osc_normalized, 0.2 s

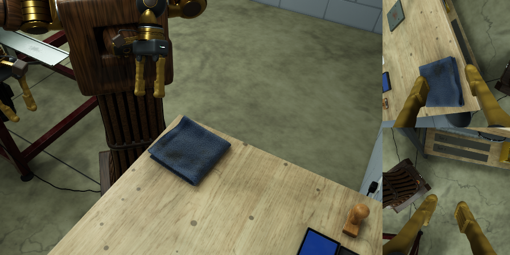R 418 -251 1056, 20 17 -97, 64 -77 0, 31. L 419 54 1059, 58 -18 -80, -71 -58 -39, 60. Camera 1077 12 1596, -68 15 -72, 22 97 0

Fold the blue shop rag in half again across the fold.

done
